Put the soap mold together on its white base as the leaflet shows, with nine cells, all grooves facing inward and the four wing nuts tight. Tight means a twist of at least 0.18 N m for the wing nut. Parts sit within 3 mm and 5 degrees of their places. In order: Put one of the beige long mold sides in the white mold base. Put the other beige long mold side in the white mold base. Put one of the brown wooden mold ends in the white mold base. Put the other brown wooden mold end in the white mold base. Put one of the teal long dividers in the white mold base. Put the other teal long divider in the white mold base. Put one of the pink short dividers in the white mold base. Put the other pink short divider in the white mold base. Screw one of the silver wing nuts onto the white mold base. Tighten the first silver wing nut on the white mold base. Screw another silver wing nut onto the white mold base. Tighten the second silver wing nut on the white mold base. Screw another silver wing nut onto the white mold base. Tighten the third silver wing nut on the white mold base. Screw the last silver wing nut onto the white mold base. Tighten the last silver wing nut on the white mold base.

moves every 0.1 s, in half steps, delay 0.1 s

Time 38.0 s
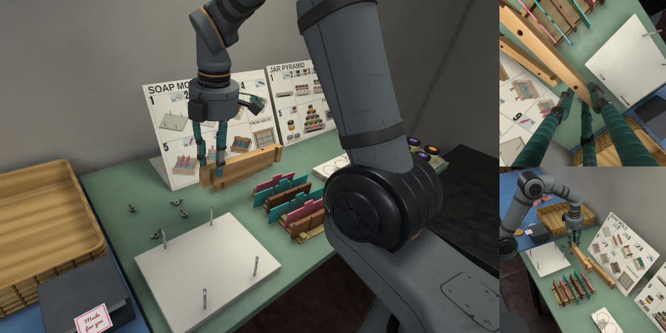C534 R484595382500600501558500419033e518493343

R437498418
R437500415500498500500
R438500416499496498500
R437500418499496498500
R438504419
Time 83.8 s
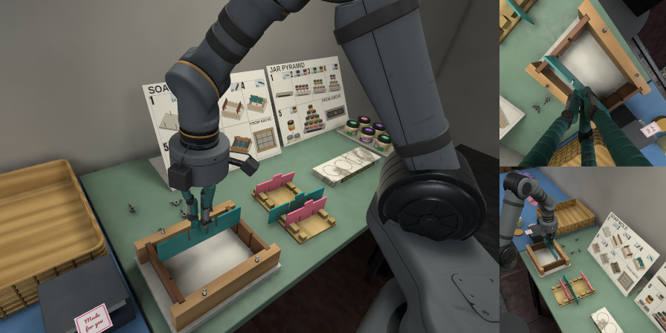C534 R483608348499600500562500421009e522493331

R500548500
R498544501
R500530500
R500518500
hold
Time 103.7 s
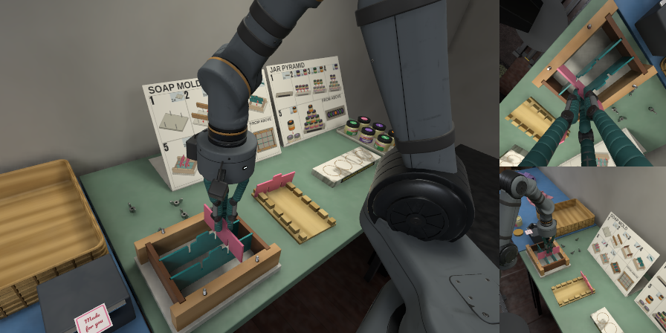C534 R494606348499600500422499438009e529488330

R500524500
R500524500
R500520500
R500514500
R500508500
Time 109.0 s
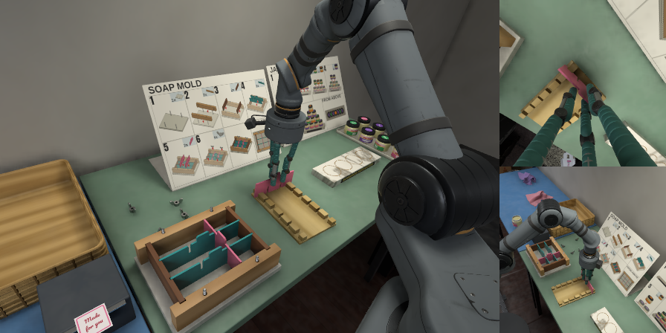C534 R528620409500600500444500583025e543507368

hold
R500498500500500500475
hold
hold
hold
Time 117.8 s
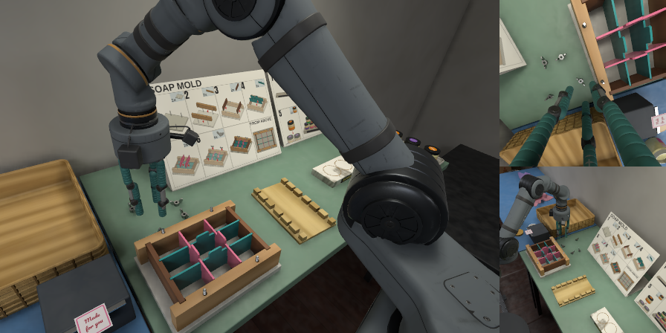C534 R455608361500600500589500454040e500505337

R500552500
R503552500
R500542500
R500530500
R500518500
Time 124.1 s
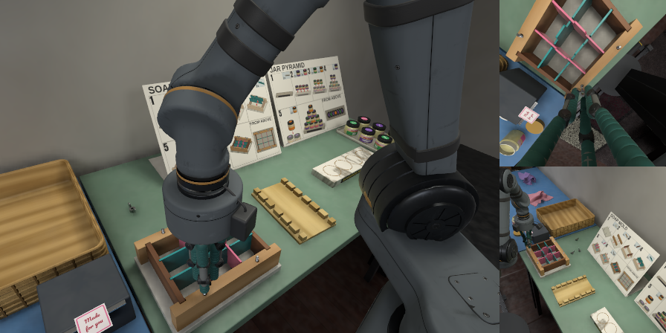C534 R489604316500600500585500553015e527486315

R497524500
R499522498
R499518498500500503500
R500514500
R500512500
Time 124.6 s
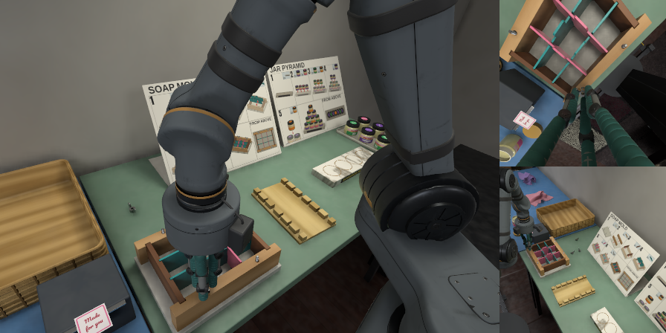C534 R489610316500600500585500553015e523488315

R500510500
R500508500
hold
hold
hold
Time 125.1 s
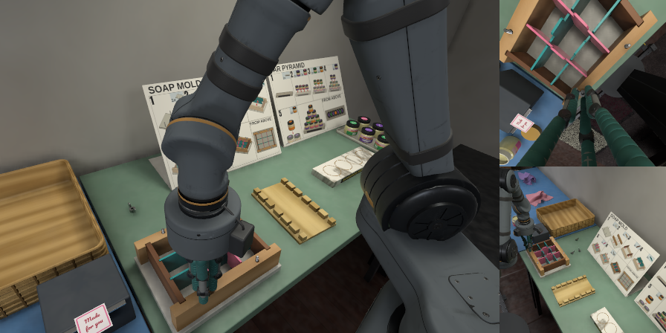C534 R489612316499600500584501554015e521489315

R500502500500472500500
R500504500500448500500
R500506500500460500500
R500506500500492500500
R498506501501536502500
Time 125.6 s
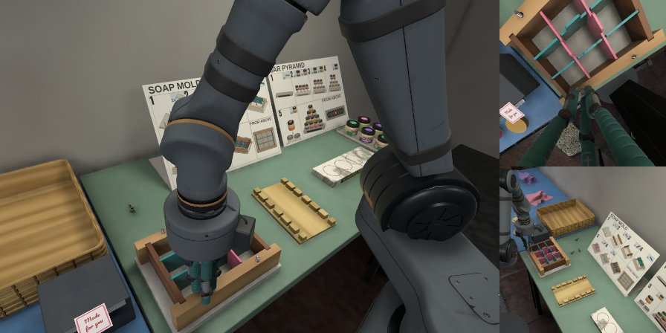C534 R489613316500600500571500570015e521489315

R497506500500584503500
R497506500498612501500
R497506503498616501500e501510504
R498506501498618501500
R498506501500618503500
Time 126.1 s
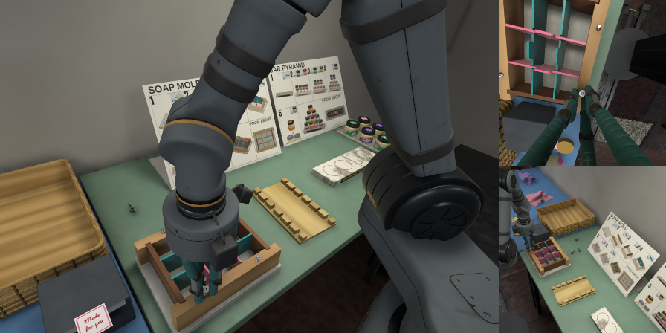C534 R489613316500600500600500496015e521490315

R498506501498620501500
R500506503498616501500
R500506503501616502500
R501506502501618502500
R501504502500618503500
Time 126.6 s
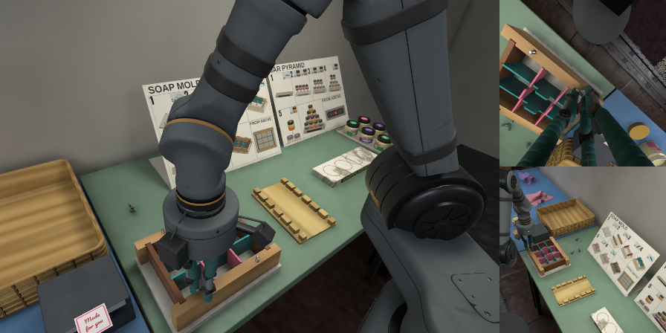C534 R488613317500600500543500410015e521490316

R501504502500618500500
R503504500500618500500
R502504499501618502500
R502504499500618500500
R502504499500618500500e506508501
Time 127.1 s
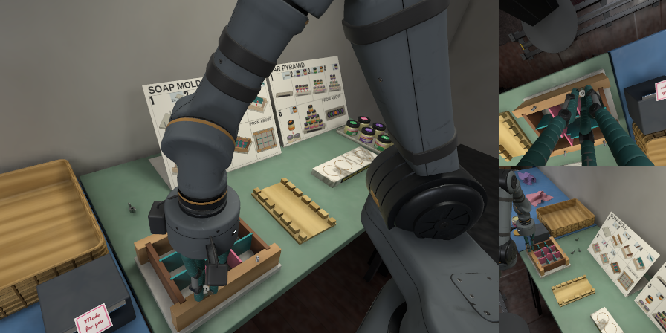C534 R489613317500600500441500419015e521490316

R502504499501616502500
R500504497501616502500
R500504497500618500500
R500504497500618500500
R499504496500618500500
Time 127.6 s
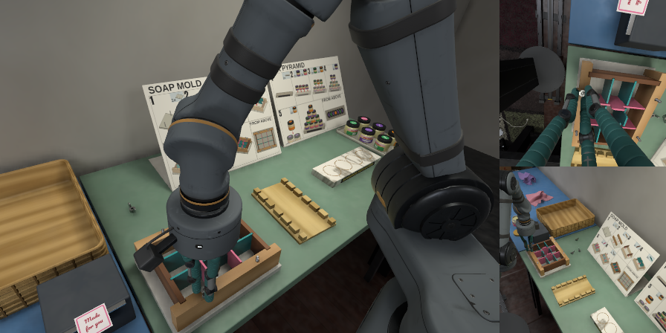C534 R489613317499600500401499514015e523491316

R499504496498618501500
R497502497498618501500
R497502497500610500529
R497502497500570500500
hold
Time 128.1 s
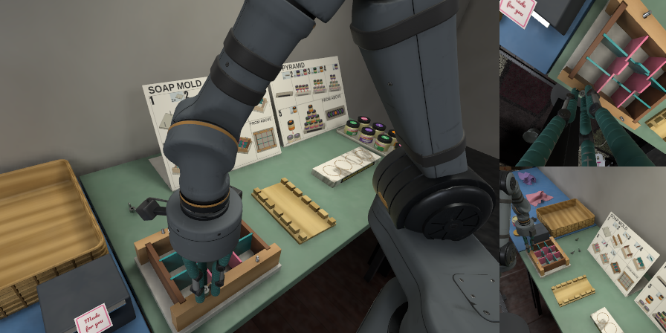C534 R489613316500600501459499591019e523491315

hold
hold
hold
hold
hold
R501500502500452500500
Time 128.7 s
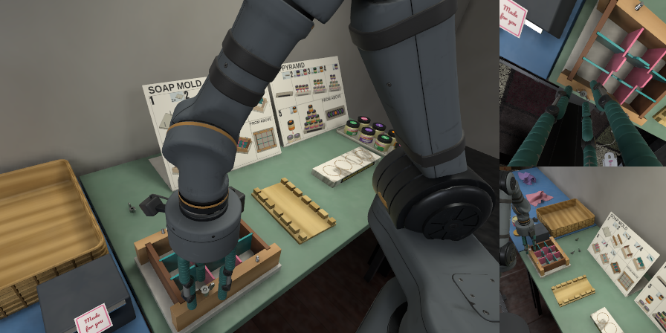C534 R489613316499600501464499593044e523491315

R501498502500404500500
R501498502500384500500
R498498501500382500500
R498500501500382500500
R498500501500382500500
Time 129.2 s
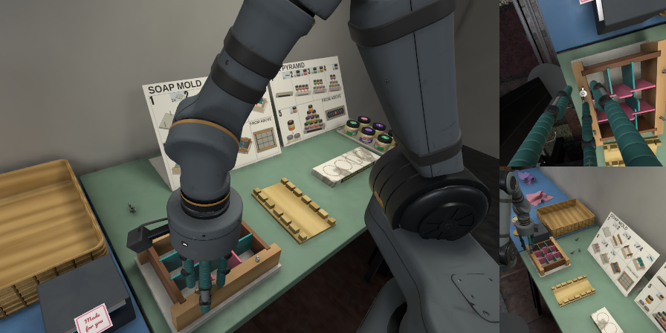C534 R489613317499600500405499530044e523490316

R500500500500384500500
R500500500502382499500
R500500500502382499500
R500500500500384500500e504504502
R500500500500384500500
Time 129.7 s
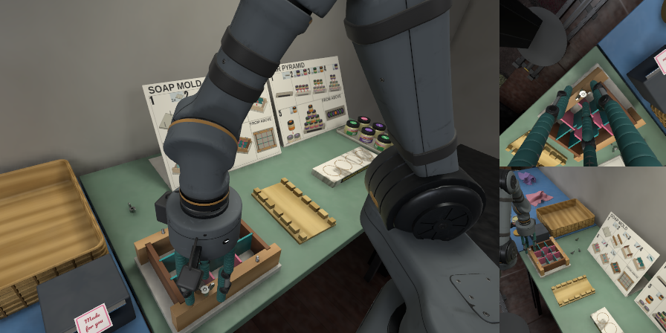C534 R489613317499600500437499422044e522490316

R501500502500382500500
R500500500500384500500
R499500498502384499500
R500500500502382499500
R500500500500382500500
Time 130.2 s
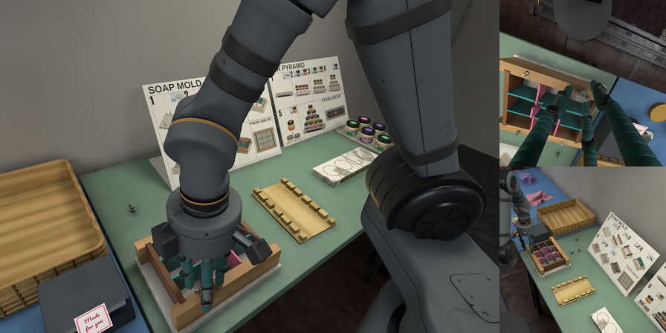C534 R489613317499600500530500405044e522490316

R500500500500384500500
R501500502500382500500
R501500502502384499500
R498500501503384500500
R498500501500384500500
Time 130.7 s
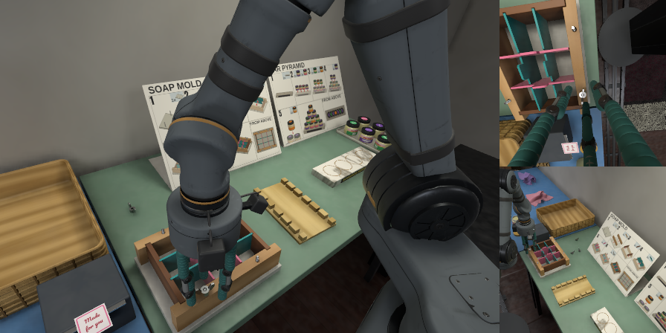C534 R489613317499600500598501482044e522490316

R498498501500382500500
R498498501500384500500
R500500500501390502460
R500500500500430500460
R500500500500476500460
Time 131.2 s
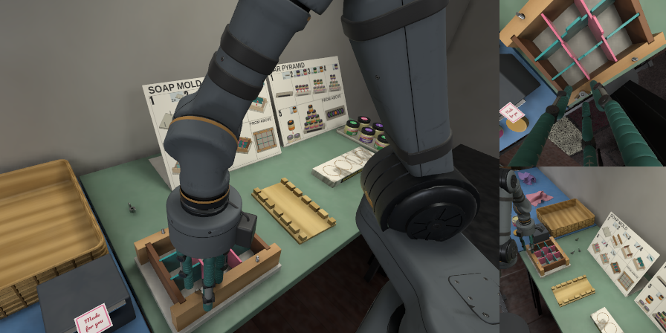C534 R489613317499600500566501575043e521489316

R498500501500496500460
R500500500
hold
hold
hold
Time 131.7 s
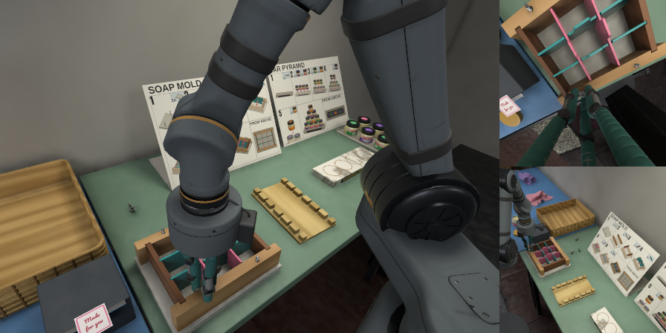C534 R489613317499600500562501578016e521489316

hold
hold
hold
hold
R500500500501550502500e504506499
R500500500500598500500
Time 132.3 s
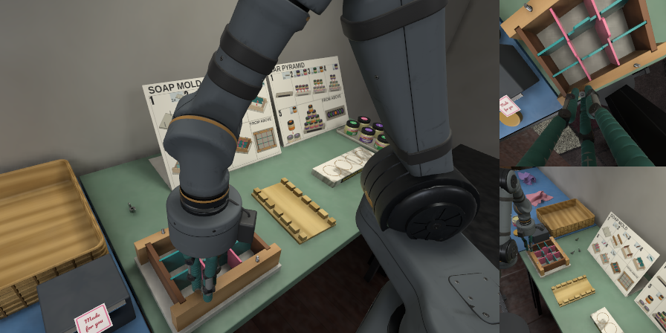C534 R489613317499600499562501578015e521489316

R500500500500616500500
R500500500500618500500
R500500500500618500500
R500500500500618500500
R500500500500620500500
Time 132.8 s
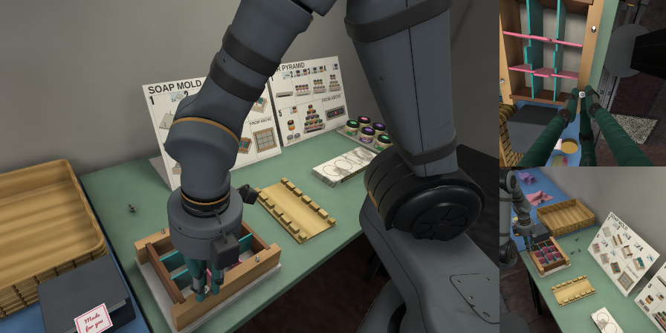C534 R489613317499600500599501489015e522490316

R500500500500620500500
R500500503500618500500
R501500502498618501500e507504502
R501500502498618501500
R501500502497618500500
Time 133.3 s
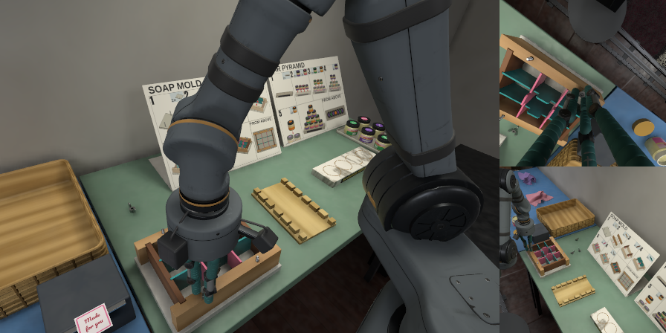C534 R489613316499600500535501406015e522490315

R501500502499620498500
R501500502499620498500
R501500502500618500500
R501500502500618500500
R503500500498618501500e507504502
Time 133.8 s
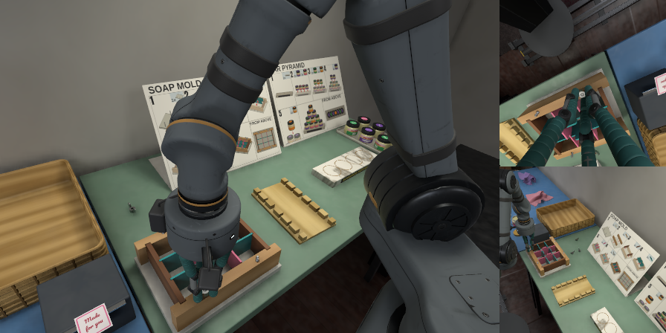C534 R489613316499600500433500426015e522490315

R503500500498618501500
R503500500498620501500
R503500500497618500500
R503502500497618500500
R503502500498618501500
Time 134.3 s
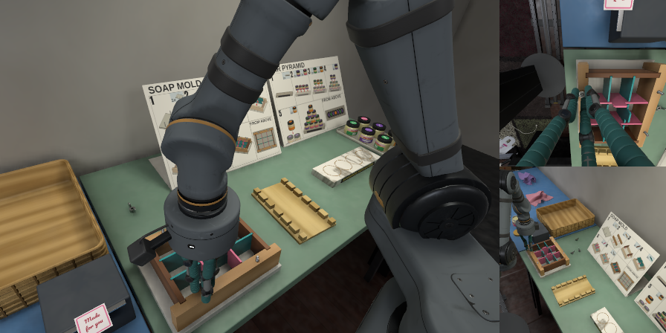C534 R488613317499600500404499526015e522490316

R502502499500620500500
R502502499497610500529
R502502499498568501500
R502500499500526500500
R500500497e507504499
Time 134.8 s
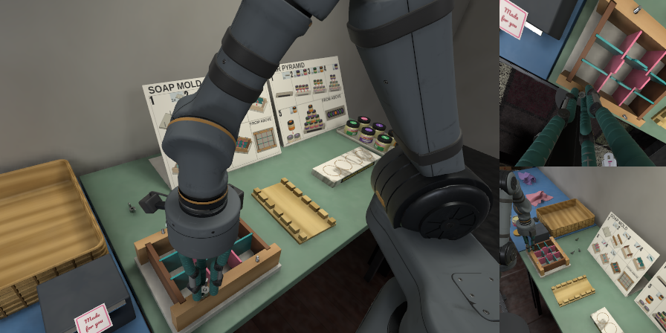C534 R489613317499600500465500594021e523491316

hold
hold
hold
hold
R500500500500452500500
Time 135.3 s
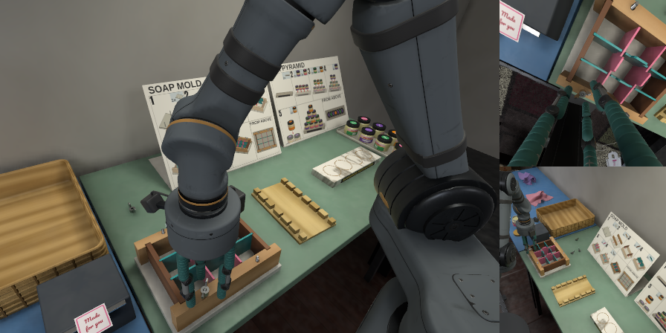C534 R489613317499600500467499594044e523491316

R500498500500404500500
R502498499500384500500
R502500499500382500500
R502500499500382500500
R500500500500384500500
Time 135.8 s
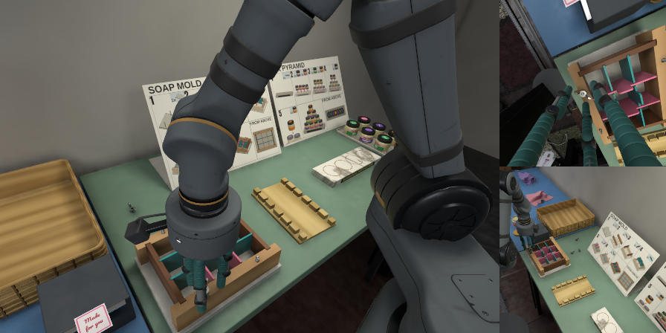C534 R489613317499600500410499544044e523491316

R500500500500382500500
R500500500502382499500
R500500500502382499500
R500500500500382500500
R500500500500384500500
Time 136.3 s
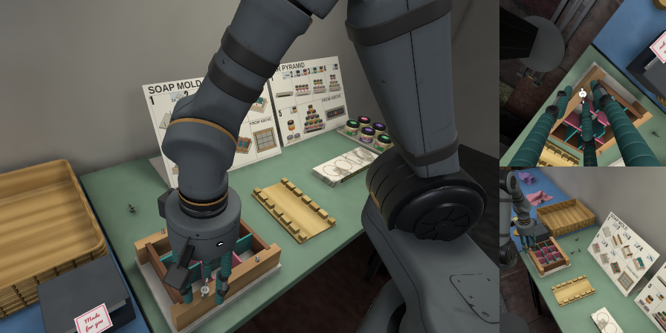C534 R489613317500600500420500440044e522490316

R500500500500382500500
R500500500500382500500
R501500502500384500500
R503500500500384500500
R502500499502382499500
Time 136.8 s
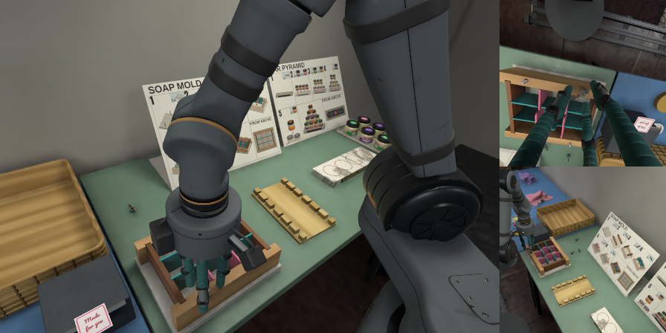C534 R489613317499600500526500404044e522490316

R499500498503382500500
R499500498500384500500
R500500500500384500500
R501500502500382500500
R501500502502382499500
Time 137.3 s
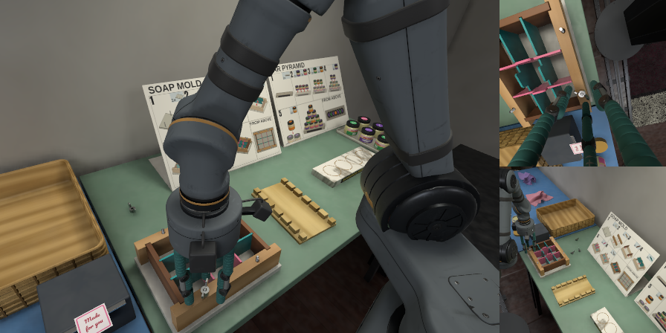C534 R489613316499600500595501468044e522489316

R501500502502384499500
R501502502500384500500
R500502500500390500460
R500500500501430502460
R500500500501476502460
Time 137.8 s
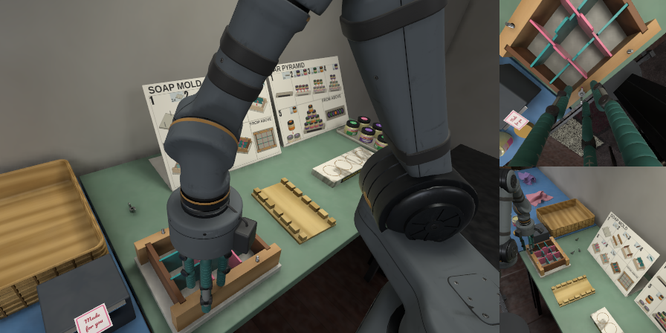C534 R489613317499600500573501568044e521489316

R500500500500498500460
R500500500
hold
hold
hold
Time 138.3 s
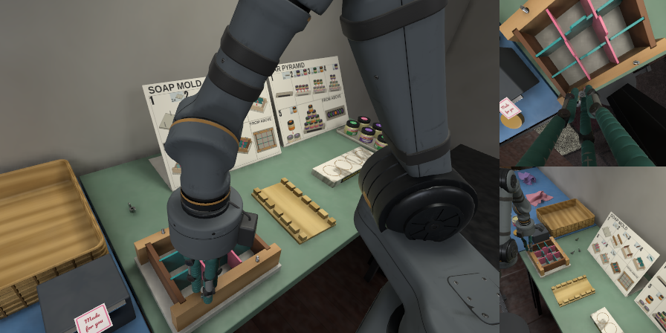C534 R489613317499600500565501576017e521489316

hold
hold
hold
hold
R502500499500546500500e506506501
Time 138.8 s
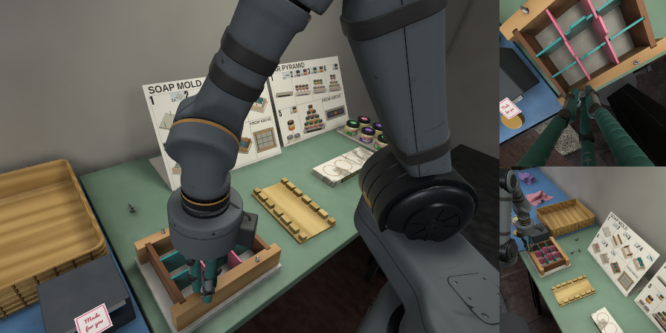C534 R489613317499600500566501576015e521489316

R502500499499594498500
R500500497499616498500
R499500498499616498500
R499500498498616501500
R499500498498616501500
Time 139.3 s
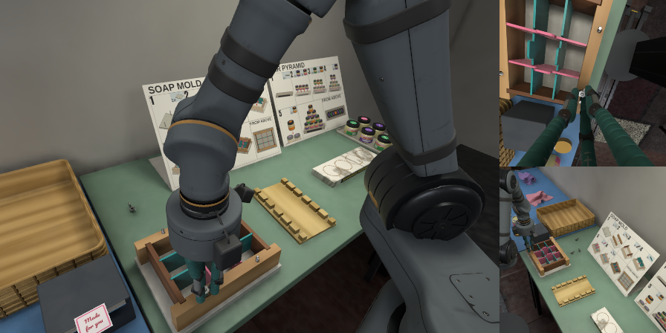C534 R489613316499600501600501498015e522490315

R499500498497614500500
R498500501497618500500
R498500501498616501500
R498500501498614501500
R498500501498616501500
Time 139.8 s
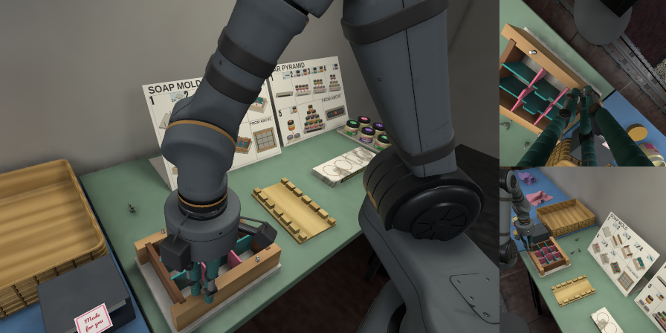C534 R489613316500600500546501411015e521490315

R500500503498618501500e511502504
R500500503498618501500
R500500503500616503500
R500500503500616503500
R501500504498616501500
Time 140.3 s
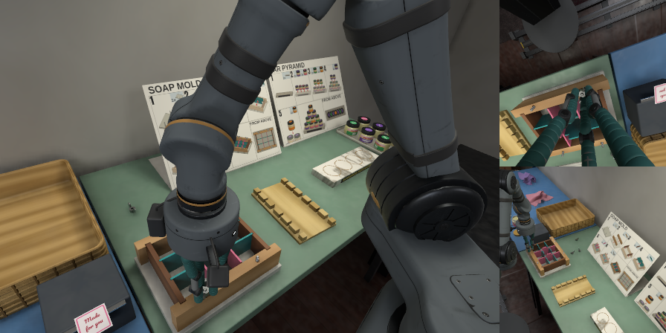C534 R489613317500600500444500417015e522491316

R503500503500616500500
R503500503500616500500
R503500503501616502500
R504500502501616502500
R504500502500616500500
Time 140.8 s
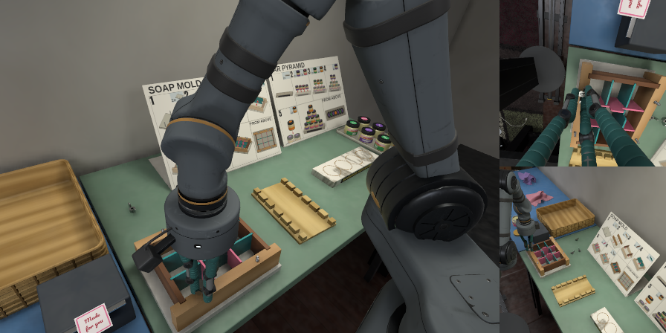C534 R489613317499600500401499511015e522490316

R504500502500616500500e511502501
R504500502500616500500
R504500499500608500528
R503500500500568500500
hold
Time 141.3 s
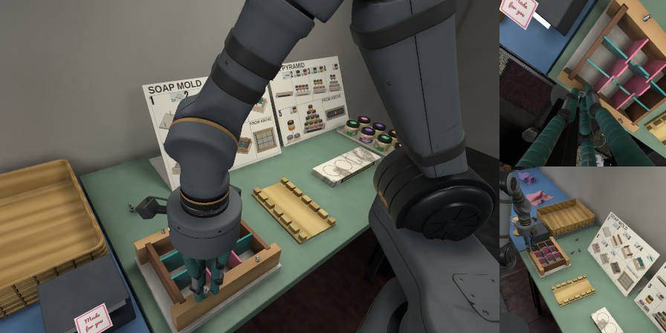C534 R489613317499600500457500590019e523491316

hold
hold
R500500500500500500500
hold
hold
R500500500502452499500
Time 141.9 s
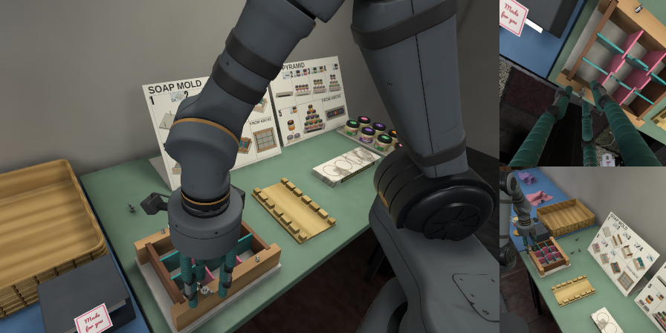C534 R489613317499600500461500592044e524491316

R500500500502402499500
R499500498500384500500
R497500500500384500500
R498498501500382500500
R500500500500382500500
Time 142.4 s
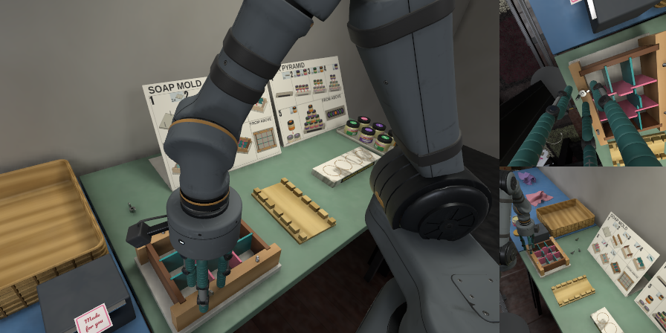C534 R489613317499600500408499538044e522491316

R499500498500382500500
R500500500500384500500
R500500500500382500500
R500500500500384500500
R500500500503384500500
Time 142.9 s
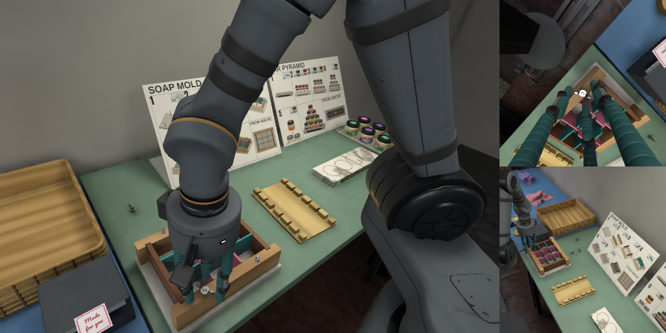C534 R489613317499600500424499435044e522490316

R500500500503382500500
R500500500500382500500
R500500500499384498500
R500500500500384500500e504506502
R499500498502384499500
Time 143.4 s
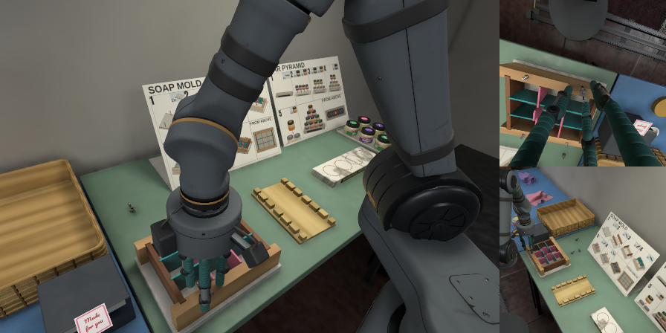C534 R489613317499600500522500403044e521490316

R502500499502382499500
R497500500500382500500
R498500501500382500500
R500500500500384500500
R502500499500384500500
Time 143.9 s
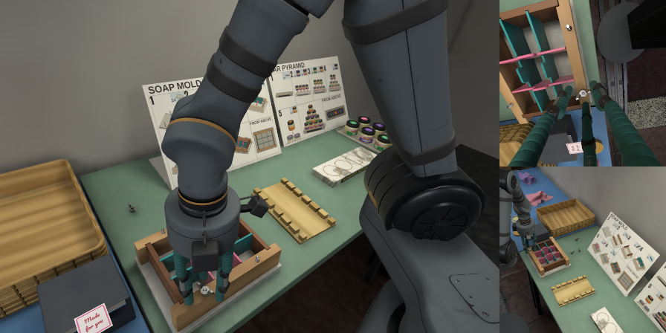C534 R489613317499600500597501475044e522490316

R502500499500384500500
R500500500503382500500
R500500500503392500460
R499500498500430500460
R499500498500474500460
